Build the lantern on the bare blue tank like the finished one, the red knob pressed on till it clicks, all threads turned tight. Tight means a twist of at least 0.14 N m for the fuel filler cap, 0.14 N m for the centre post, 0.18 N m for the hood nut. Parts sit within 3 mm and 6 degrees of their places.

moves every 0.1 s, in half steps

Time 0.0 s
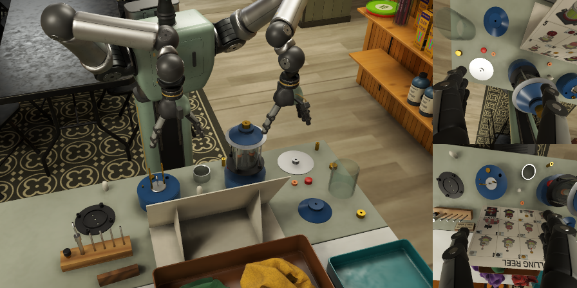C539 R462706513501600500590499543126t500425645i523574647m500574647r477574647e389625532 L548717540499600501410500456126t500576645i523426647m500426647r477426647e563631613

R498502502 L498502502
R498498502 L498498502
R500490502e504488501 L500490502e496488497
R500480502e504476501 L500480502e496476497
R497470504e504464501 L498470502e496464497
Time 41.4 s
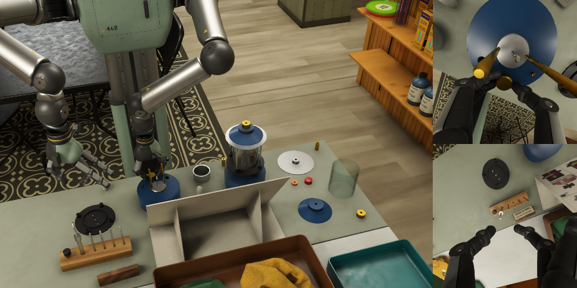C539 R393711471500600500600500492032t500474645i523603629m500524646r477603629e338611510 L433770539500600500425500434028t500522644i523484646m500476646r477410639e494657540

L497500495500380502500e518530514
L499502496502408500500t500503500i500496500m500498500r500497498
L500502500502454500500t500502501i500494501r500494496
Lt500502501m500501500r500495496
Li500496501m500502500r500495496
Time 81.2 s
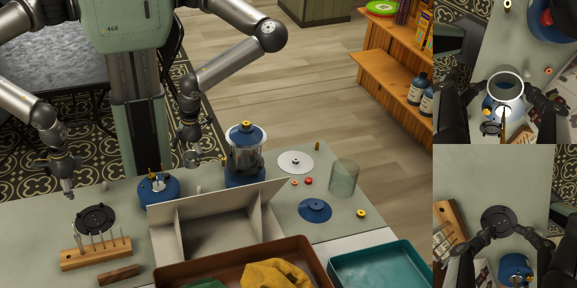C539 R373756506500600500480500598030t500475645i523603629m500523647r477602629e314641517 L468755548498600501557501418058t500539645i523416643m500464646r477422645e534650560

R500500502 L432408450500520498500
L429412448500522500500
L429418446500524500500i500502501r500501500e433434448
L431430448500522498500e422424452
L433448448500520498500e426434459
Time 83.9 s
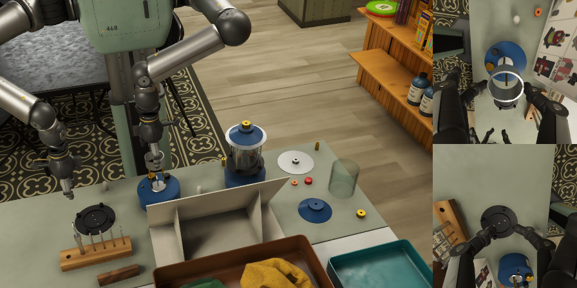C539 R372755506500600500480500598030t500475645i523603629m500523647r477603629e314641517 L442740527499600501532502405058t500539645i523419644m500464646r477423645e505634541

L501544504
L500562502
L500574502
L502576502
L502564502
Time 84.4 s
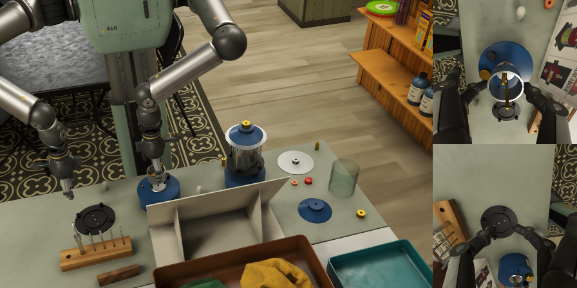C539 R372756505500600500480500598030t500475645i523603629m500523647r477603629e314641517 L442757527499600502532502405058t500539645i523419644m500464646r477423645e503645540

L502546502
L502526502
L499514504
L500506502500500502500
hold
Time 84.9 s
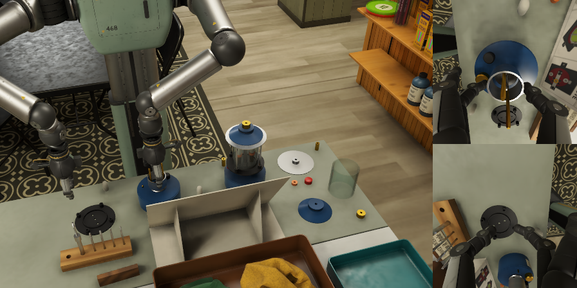C539 R372755506500600500480500598030t500475645i523603629m500523647r477603629e314641517 L441762527499600502532502405058t500539645i523419644m500464646r477423645e502650541

hold
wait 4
L502504502
L502506502
L502510502
L502512502
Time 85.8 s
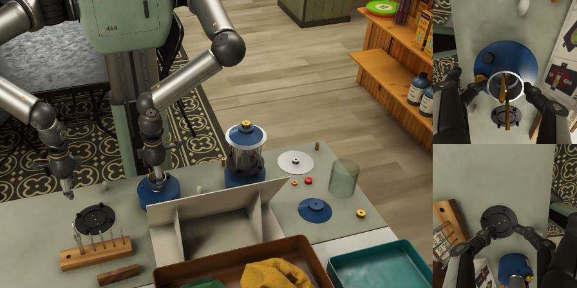C539 R372756506500600500480500598030t500475645i523603629m500523647r477603629e314641517 L442763527499600502532502405058t500539645i523419644m500464646r477423645e502651541

L502512502
L500512502
L500512502
L502510502
L502506502
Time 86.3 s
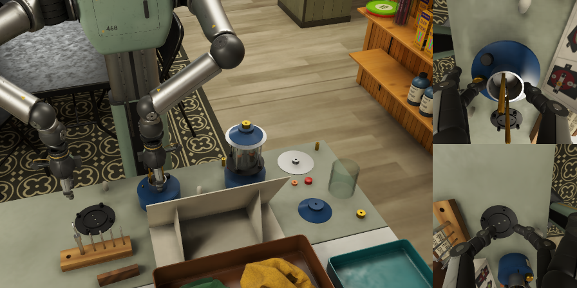C539 R372755506500600500480500598030t500475645i523603629m500523647r477603629e314641517 L441766527499600501532502405058t500539645i523419644m500464646r477423645e501653541

L502500502
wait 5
Lt500493500m500510499
Lt500499500m500501500
Lt500501500m500499500
hold
Lt500501500m500499500
Lt500501500
Lt500505500m500496500
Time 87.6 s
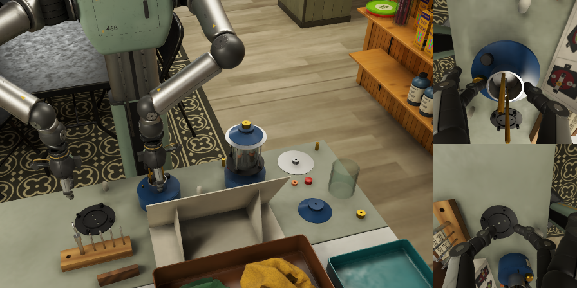C539 R372756506500600500480500598030t500475645i523603629m500523647r477603629e314641517 L441766527499600502532502405062t500541645i523419644m500461647r477423645e501653541

Lt500507500i500490494m500494500r500488494
Lt500505500i500484490r500483491
Li500483489r500481489
Lt500501500i500489492r500487491
Li500494495r500492494
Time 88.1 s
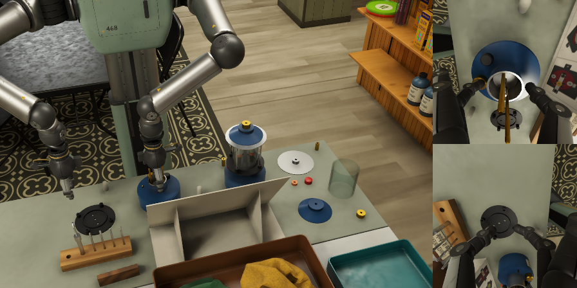C539 R372756506500600500480500598030t500475645i523603629m500523647r477603629e314641517 L441766527499600502532502405074t500547645i523402634m500456647r477404635e501653541

Li500496496r500496496
Lr500496496
L502496502
L502482502i500498498r500495496
L504458503
L506428503500500498500i500498498
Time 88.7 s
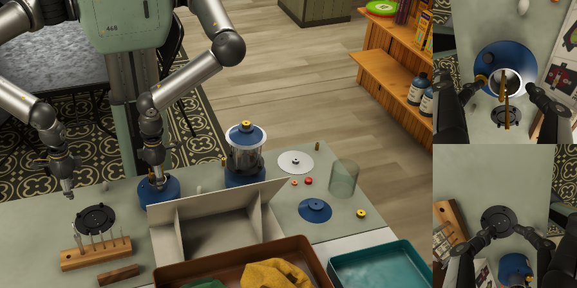C539 R372756506500600500480500598030t500475645i523603629m500523647r477603629e314641517 L441763527498600501532502405074t500547645i523403634m500456647r477402633e503650541

L515410505500498498500t500497500i500494495m500503500
L529410508500496498500t500494500m500507500r500498498
L549420511500492498500t500491500m500510500
Re500496498 L575428514502486498500t500489500m500512500e566438529
L595438516503482496500t500488500m500512500
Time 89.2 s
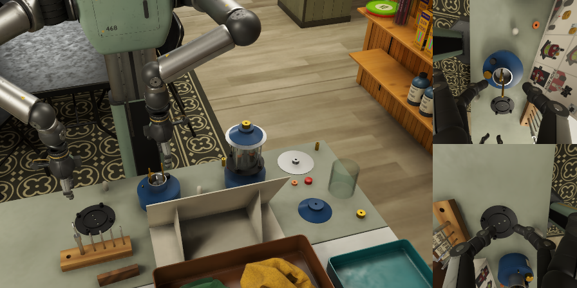C539 R372756506500600500480500598030t500475645i523603629m500523647r477603629e314641517 L449740528500600501536501407061t500541645i523398630m500462647r477399631e515634545

L607444517503480496500t500489500m500505500
L612448520503478496500t500495500m500505500e585452565
L612450520503478496500m500501500e572434569
L613452516503478494500t500497499i500501500m500507499r500498498e564436571
L613454514505478495500t500498500i500500499m500501500
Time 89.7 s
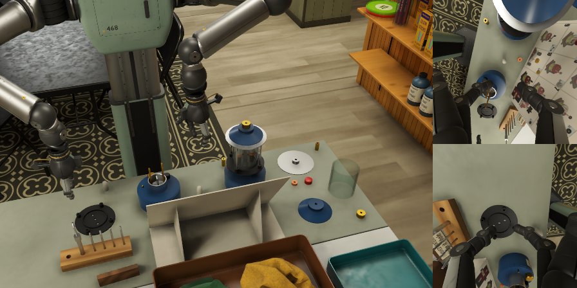C539 R373755506500600500480500598030t500475645i523603629m500523647r477603629e314641517 L482723533503600504556502417042t500531645i523398630m500472647r477400631e536620562

L616454512505478497500t500497499i500500499m500503499e554458580
L619454509503478496500t500499500i500498499m500499500r500496496e542454577
L618452502503478496500t500499500i500499500r500496496e535464572
L616454500503478496500e527476562
L613462497503478494500
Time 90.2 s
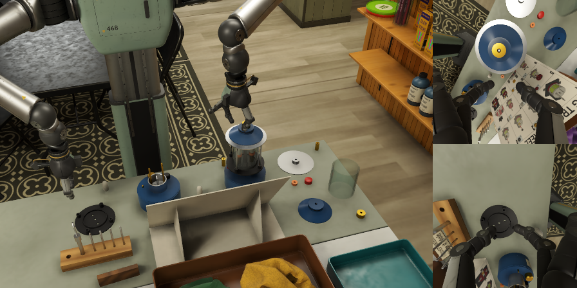C539 R373755506500600500480500598030t500475645i523603629m500523647r477603629e314641517 L513710534504600508572503430038t500529645i523397629m500473646r477400632e549611584

L607476494503478494500
L608496490505480497500
L612516487505480497500
L614538491505478497500
L613554495503478496500e503520494
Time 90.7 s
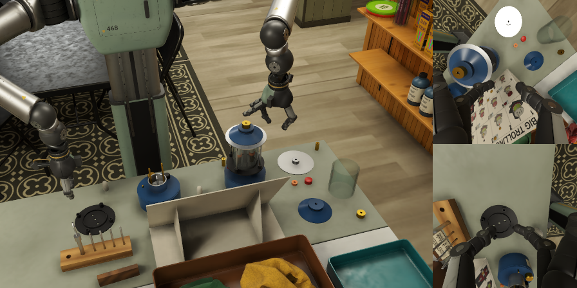C539 R373755506500600500480500598030t500475645i523603629m500523647r477603629e314641517 L543711532504599513584504446038t500529645i523398629m500473646r477400632e553614590

L605568506503480496500e504532491
L591582515503482496500
L577596525500484498500
L561608530500488498500
L548614536500490498500e505568497
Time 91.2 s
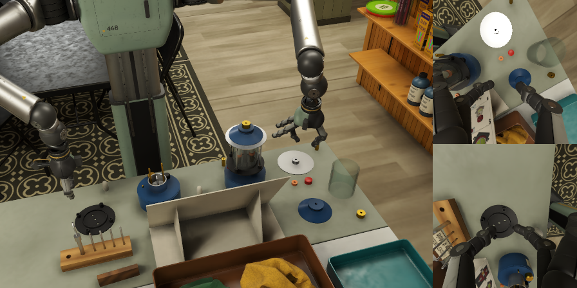C539 R373755506500600500480500598030t500475645i523603629m500523647r477603629e314641517 L567734536503599516592504461038t500529645i523398629m500473646r477400632e554626588

L538618538500492498500e502574498
L529614538500492498500e500576502
L522604533500494498500e494570497
L517586530500496500500e491548494
L508560520498498500500e494528491
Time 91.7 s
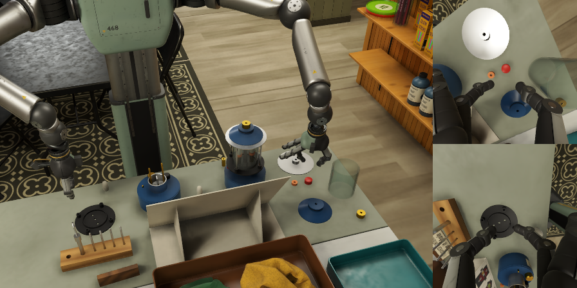C539 R373755506500600500480500598030t500475645i523603629m500523647r477603629e314641517 L575762546502598518594504467038t500529645i523398629m500473646r477400632e554645587

L504536513e496518497
L500518508
L499508504
hold
hold
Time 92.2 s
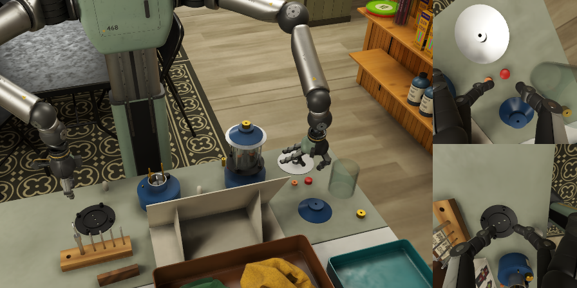C539 R373755506500600500480500598030t500475645i523603629m500523647r477603629e314641517 L576768548503598518594503467038t500529645i523398629m500473646r477400632e553648587

hold
L500500502500498500500
hold
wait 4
L496500501
hold
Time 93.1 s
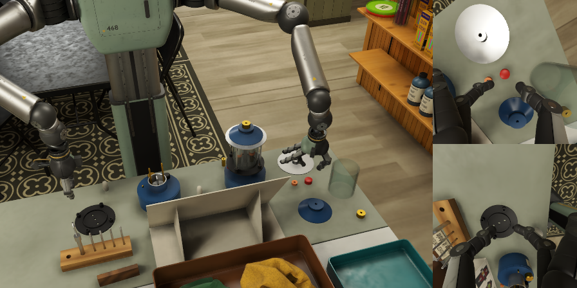C539 R373755506500600500480500598030t500475645i523603629m500523647r477603629e314641517 L576768548502598518595504468038t500529645i523398629m500473646r477400632e553648587

L496500499
hold
hold
L498506508
L496514511
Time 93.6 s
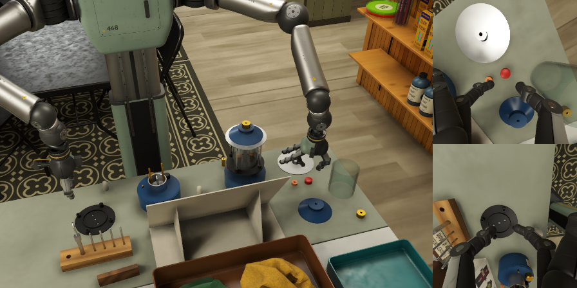C539 R373755506500600500480500598030t500475645i523603629m500523647r477603629e314641517 L576768548502598518595503468038t500529645i523398629m500473646r477400632e553648587

L496530509
L497542504
L498546502
L498540502
L498526502
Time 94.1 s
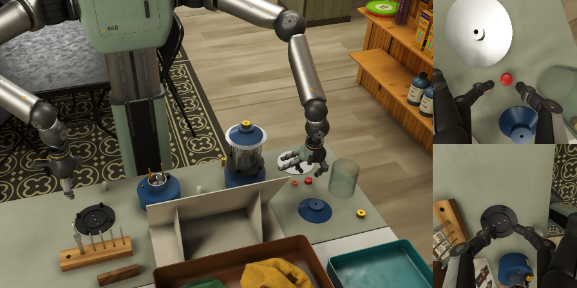C539 R373755506500600500480500598030t500475645i523603629m500523647r477603629e314641517 L576777549502598518595504468038t500529645i523398629m500473646r477400632e551655585

L500514502
hold
hold
hold
hold
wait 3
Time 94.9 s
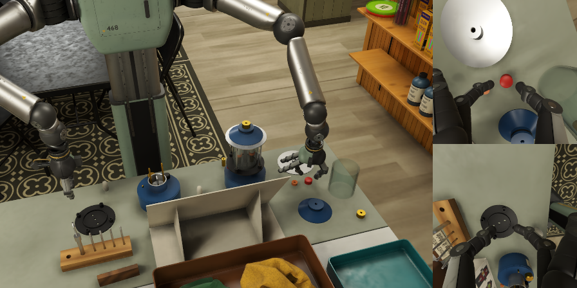C539 R373755506500600500480500598030t500475645i523603629m500523647r477603629e314641517 L576779549503598518595503468038t500529645i523398629m500473646r477400632e550656584

L500508502
L500516500
L498524500
L498528502
L498522502
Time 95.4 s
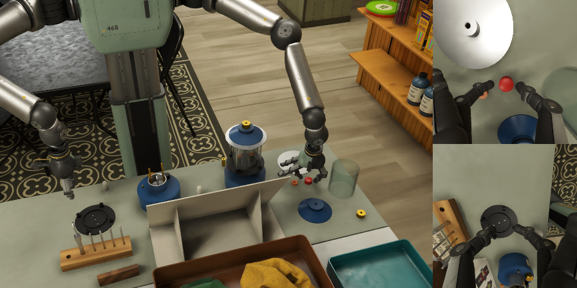C539 R373755506500600500480500598030t500475645i523603629m500523647r477603629e314641517 L576784549502598518595503468038t500529645i523398629m500473646r477400632e548660582

L500512502
hold
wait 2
Lt500497500m500503500r500497497
Lt500493500m500506500
Lt500490500m500509500
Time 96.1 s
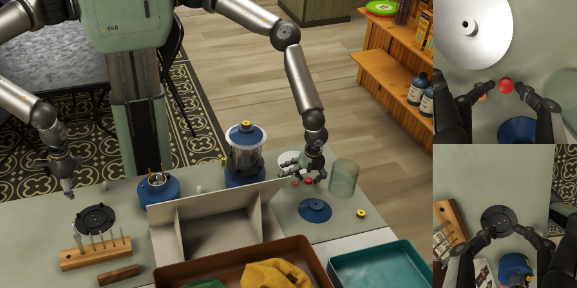C539 R373755506500600500480500598030t500475645i523603629m500523647r477603629e314641517 L576785549503598518595503468031t500525645i523398629m500476646r477401632e547661582

Lt500499500m500502500r500497497
Lt500495499i500501501m500507498r500498498
Lt500493497i500505504m500512496r500502501
Lt500491497i500508506m500514496r500505504
Lt500491497i500507506r500506505
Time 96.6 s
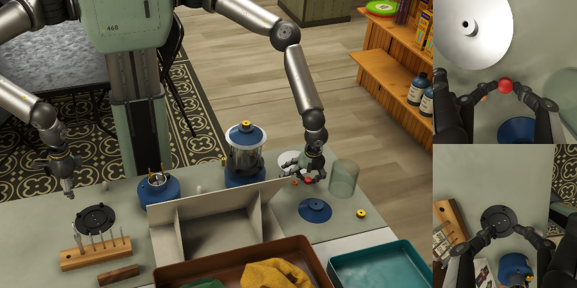C539 R373755506500600500480500598030t500475645i523603629m500523647r477603629e314641517 L576785549503598518595503468023t500522644i523404634m500481646r477406637e547661582

Lt500491497i500506505r500504503
Li500507505m500513496r500503502
Lt500490497
L498492502m500514495r500502501
L498480502i500505503r500503502
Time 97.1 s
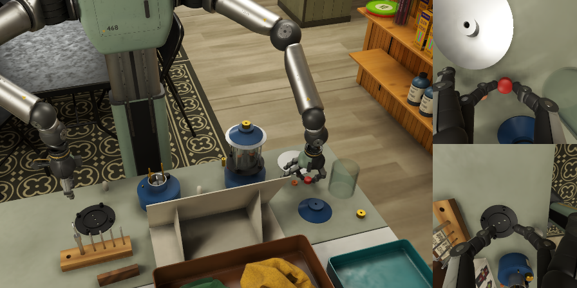C539 R373755506500600500480500598030t500475645i523603629m500523647r477603629e314641517 L576784549503598518595503467023t500521644i523411640m500481646r477411640e548660582

L498454500i500505503r500503502
L496424501i500505503r500504502
L490396498500502500500i500504502r500502501
L482380497500504500500e530420536
L479374494500504500500i500502501m500515495r500503501e523420531
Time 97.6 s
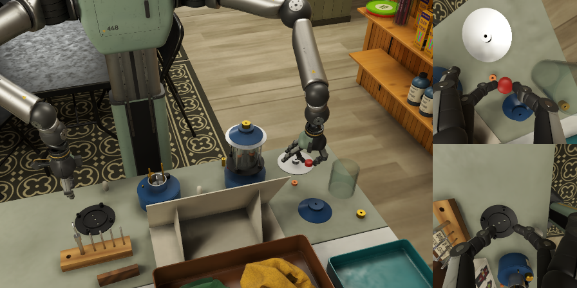C539 R373755506500600500480500598030t500475645i523603629m500523647r477603629e314641517 L573759547503599517594503466023t500521644i523417643m500481646r477415642e555645590

L475370493502504500500i500502501
L471374492502506500500
L466374487502508500500i500502501r500504502
L458382486502508500500e499442506
L445390481502510500500r500504502e491428492
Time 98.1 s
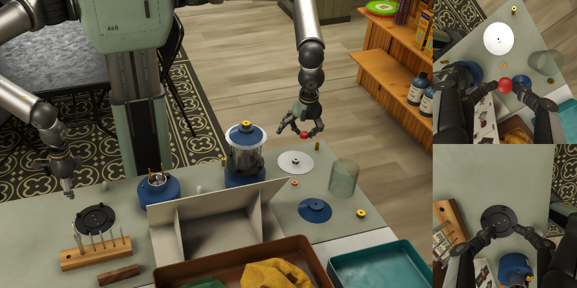C539 R373755506500600500480500598030t500475645i523603629m500523647r477603629e314641517 L564726544504599517591503460023t500521644i523419644m500481646r477420644e558628598

L429404476502514498500e483426474
L412418471502518498500e476430465
L398434468502520500500e468428455
L392450469502522500500e463438448
L388474468500524500500e462458442
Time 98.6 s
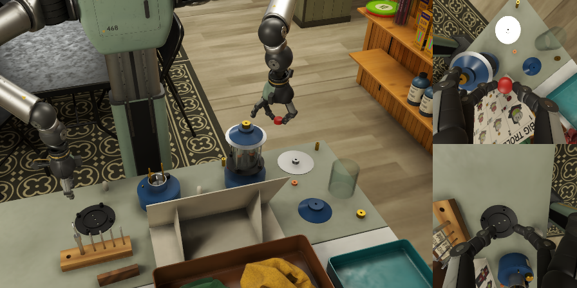C539 R373755506500600500480500598030t500475645i523603629m500523647r477603629e314641517 L542708536507598516584503445023t500521644i523419644m500481646r477422645e552610590

L383500471500524502500
L379518473502524502500
L379530475502524500500
L378534478500524500500e443502418
L377536482500524502500e439504423
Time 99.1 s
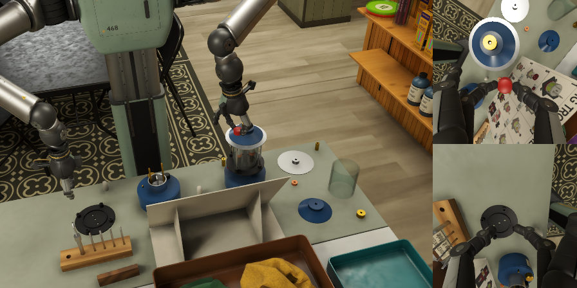C539 R373755505500600500480500598030t500475645i523603629m500523647r477603629e314641517 L506713527512598515568503426023t500521644i523419644m500481646r477422645e540609570

L378536487500524502500e435510424
L380536491500524502500e430514428
L379536493498526502500e422516430
L379536495500524500500e417518433
L378536499500524500500e410520438
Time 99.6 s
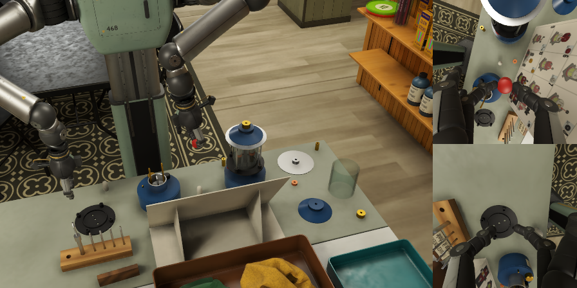C539 R372755506500600500480500598030t500475645i523603629m500523647r477603629e314641517 L473722524514598512549503413023t500521644i523419644m500481646r477422645e519613550

L377538503500524502500e403522445
L379540505500524502500e400530450
L382540508500524500500e396530458
L384544510500524500500e395534465
L389550513498522502500e395536476
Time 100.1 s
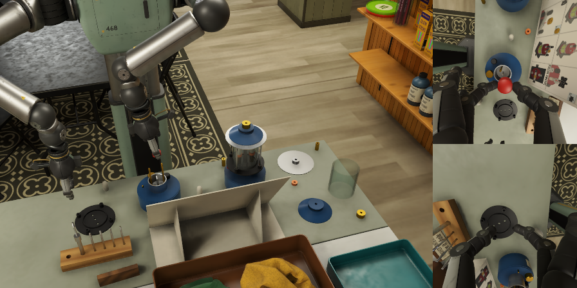C539 R372756506500600500480500598030t500475645i523603629m500523647r477603629e314641517 L444732525516598509530504405023t500521644i523419644m500481646r477422645e491622537

L408554513498518502500
L437560510500512502500
L464570507500508502500e458554496
L483584505e472564499
L493580503e480558500
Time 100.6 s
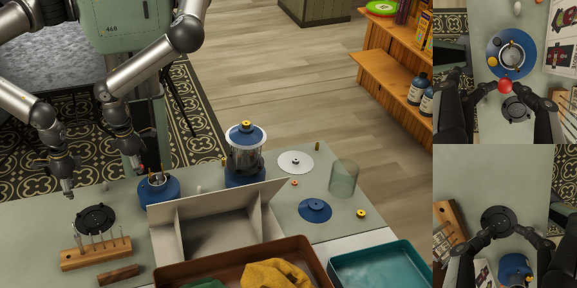C539 R372755505500600500480500598030t500475645i523603629m500523647r477603629e314641517 L427752527517598507520504402023t500521644i523419644m500481646r477422645e474636535

L500558502e487538502
L502538502
L500518502
L502508502
hold
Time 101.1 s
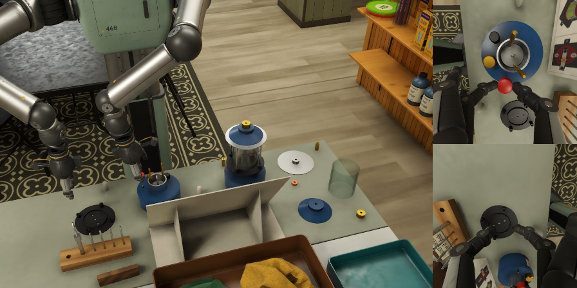C539 R372756506500600500480500598030t500475645i523603629m500523647r477603629e314641517 L427759527516598507520503402023t500521644i523419644m500481646r477422645e471643535

hold
hold
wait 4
L504502503
L506502503
hold
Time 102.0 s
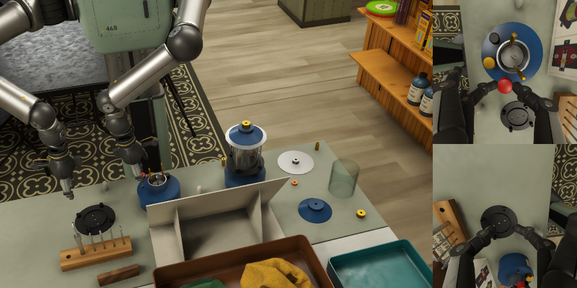C539 R372755506500600500480500598030t500475645i523603629m500523647r477603629e315641517 L428759527516598507520503402023t500521644i523419644m500481646r477422645e472643535

hold
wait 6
L500508500504502503500
L500518498507502505500
L500526500505500505500e506526501
L500530500e506536503
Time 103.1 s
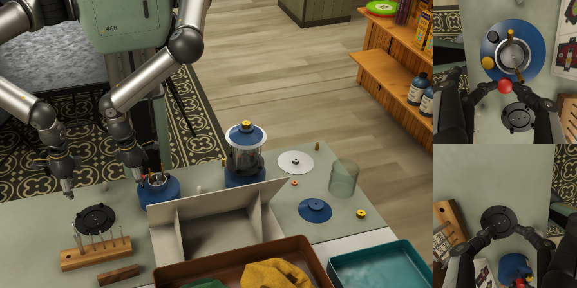C539 R372756506500600500480500598030t500475645i523603629m500523647r477603629e314641517 L428762526514598510519507402023t500521644i523419644m500481646r477422645e473646536

L500524502t500491498i500501500m500516494e505528505
L502512502500500500500
L502506502
Li500502501m500515494
hold
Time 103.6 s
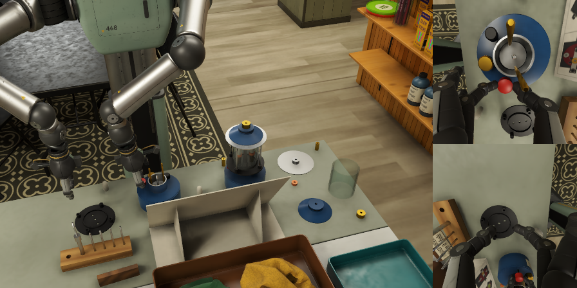C539 R372756506500600500480500598030t500475645i523603629m500523647r477603629e315641517 L428766526514598510520508402023t500522645i523421645m500481646r477422645e473651536

hold
hold
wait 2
L501502504498500500500
L501504504496500499500e502506500
L499508504494500499500e506514503
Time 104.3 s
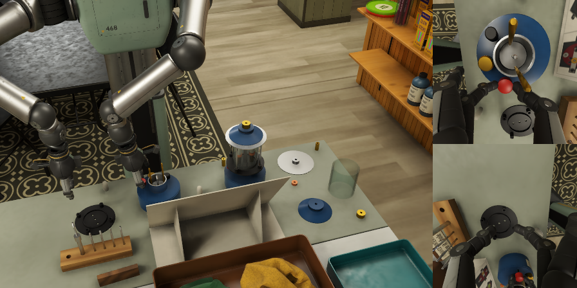C539 R372756506500600500480500598030t500475645i523603629m500523647r477603629e315641517 L428766527514599509519506402023t500522645i523422645m500481646r477422645e474651537

L499510504e504516503
L504512503e500512502
L502512502
L502512502
L502512502
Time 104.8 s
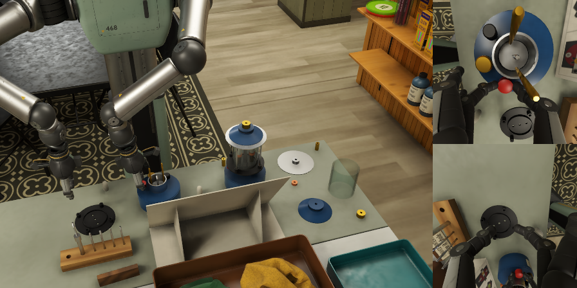C539 R372755506500600500480500598030t500475645i523603629m500523647r477603629e315641517 L428769527515599508519505402023t500522645i523422645m500482646r477422645e474655537

L502512502
L502510502
L502508502
L502500502
hold
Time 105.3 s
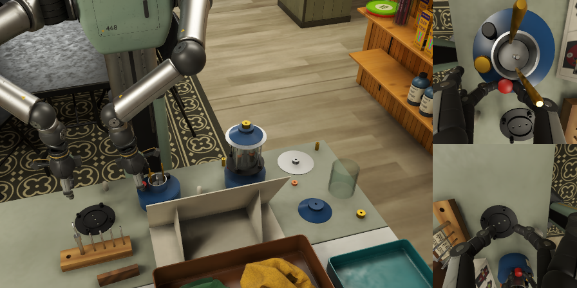C539 R372755506500600500480500598030t500475645i523603629m500523647r477603629e315641517 L428770527515599507520504402023t500522645i523422645m500482646r477422645e474656538

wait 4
Lt500494498m500508497
Lt500499500m500501500
Lt500501500m500499500
hold
Lt500501500m500499500
Lt500501500
Lt500504500m500497500
hold
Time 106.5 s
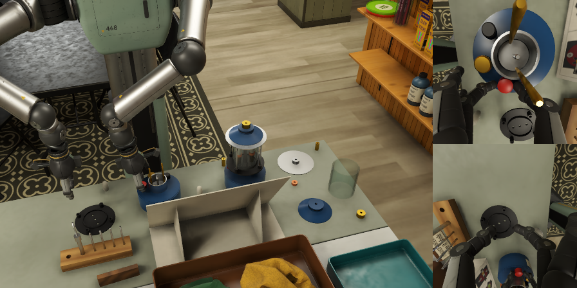C539 R372755506500600500480500598030t500475645i523603629m500523647r477603629e315641517 L428770527515599508519505402028t500524645i523422645m500479646r477422645e474656538

Li500498499r500498499
Lt500501500i500487493r500487493
Li500484491m500499501r500482489
Li500484491r500481488
Li500487491m500499501r500487491
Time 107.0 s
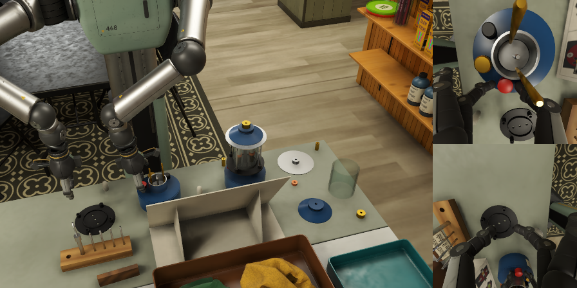C539 R372755506500600500480500598030t500475645i523603629m500523647r477603629e315641517 L428770527515599508519505402034t500527645i523407637m500476647r477404635e474656538

Li500490492m500499500r500492494
L502498502i500493494r500496496
L502490502
L502482502i500496496r500498498
L502478502r500496496
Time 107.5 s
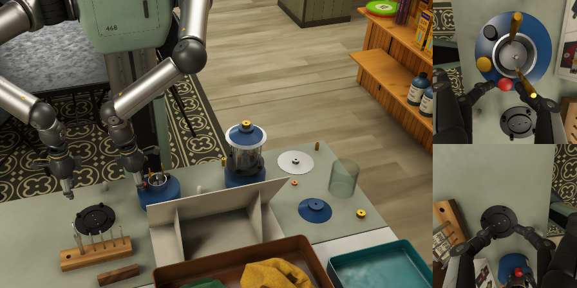C539 R372756506500600500480500598030t500475645i523603629m500523647r477603629e315641517 L428767527515599507519504402034t500527645i523401632m500475647r477401632e474654537

L500482502t500496500i500497497m500504500r500496497
L500492502498502502500t500494500i500497497m500505500
L501500504497502506500m500505500
L503502505494500511500t500494500m500505500
L504502503493498513500t500494500m500505500
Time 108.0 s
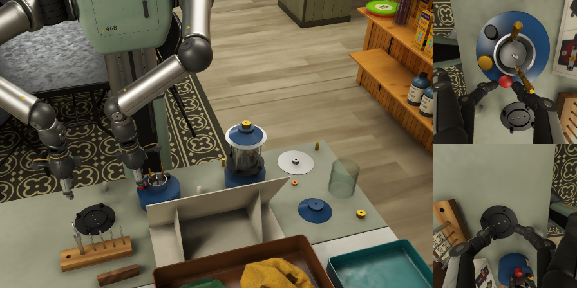C539 R372756506500600500480500598030t500475645i523603629m500523647r477603629e315641517 L428765527510599504519502402022t500521645i523401632m500481647r477398629e479653537

L504502503493500513500t500494500m500505500
L503500505493500513500t500494500m500506500
L501500504496500509500t500494500m500506500
L500500502497500506500t500494500m500506500
L500502502497500504500t500497499m500505498
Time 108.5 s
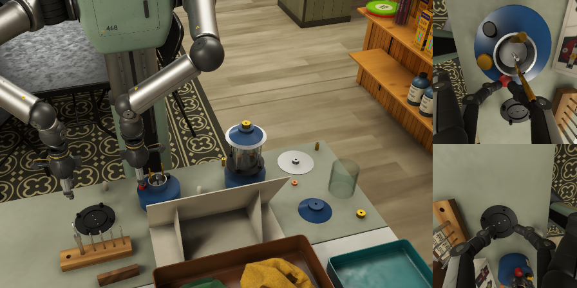C539 R372755506500600500480500598030t500475645i523603629m500523647r477603629e314641517 L428765527501600500519500402007t500513645i523401633m500489647r477397629e487653538

L502504502t500490496i500499499m500514494r500503503
L502508502500500502500t500499500i500496496m500501500r500500499
L502510502i500496496
L502512502i500496496r500499499
L502514502
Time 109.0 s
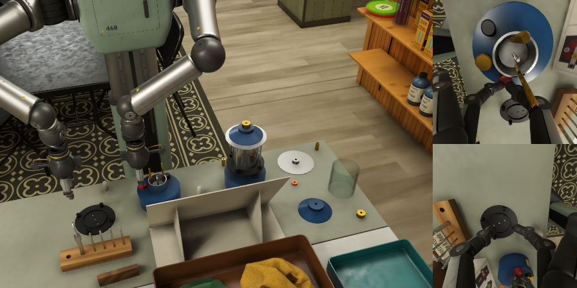C539 R372755506500600500480500598030t500475645i523603629m500523647r477603629e314641517 L428766527500600500519500402000t500510644i523402633m500492646r477400632e487654538

L501518504r500498498
L501522504t500502501i500494494m500498501r500497497
L503524505r500497497
L501526504m500498502
Lt500499500i500497497m500503499r500497498
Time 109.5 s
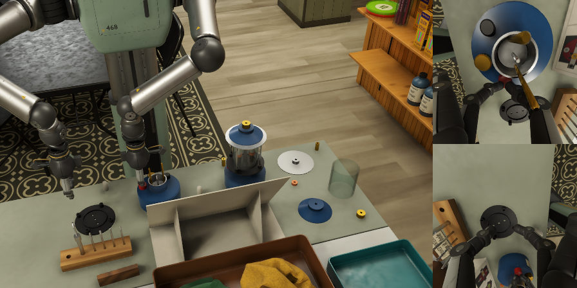C539 R372755506500600500480500598030t500475645i523603629m500523647r477603629e315641517 L428767527500600499519499402001t500509643i523401632m500491645r477400632e487654538

Lt500492497i500499500m500514494r500501500
Lt500485493i500502502m500524488r500504503
Lt500484492i500505504m500526485r500506505
Li500506505r500506505
Li500507505m500524486r500506505
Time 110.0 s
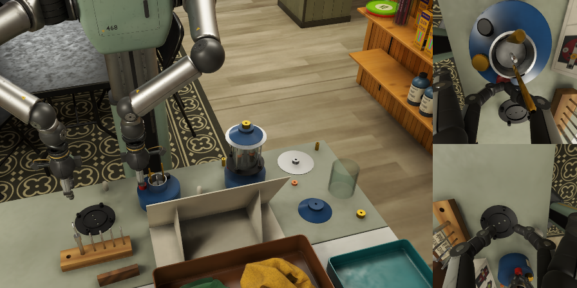C539 R372756506500600500480500598030t500475645i523603629m500523647r477603629e315641517 L428767526501600498519498402000t500507641i523405636m500495643r477404635e487654538

Rt500496501m500503501 Li500506504r500507505
Rt500478503m500521503 Lr500507504
Rt500449498m500546500 Lr500504502
Rt500435486m500566487 Lr500504502
Rt500439477i500500499m500560479r500500499 Li500497498r500506503
